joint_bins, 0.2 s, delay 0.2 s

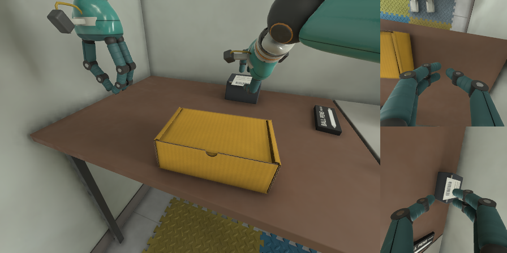R joints 69 23 -53 76 19 -60 51, 683 -5 907, 77 16 -61, 59 18 79, 34, tips 0 -26 146, 12 25 146, -12 25 147. L joints 74 68 -60 99 87 -90 -45, 479 279 927, 0 0 -100, 2 100 0, 9, tips 0 13 145, 12 -13 146, -12 -14 146. Torso joints 477. Base. Head 16 34. Camera 193 24 1049, 80 23 -56, 27 -96 0

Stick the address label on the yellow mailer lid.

128 127 128 127 128 128 128 70 128 128 128 128 128 128 128 128 128 128 128 128 127 128 128 127 7 128 127 128 128 128 128 128 128 128 128 128 128 128 128 128
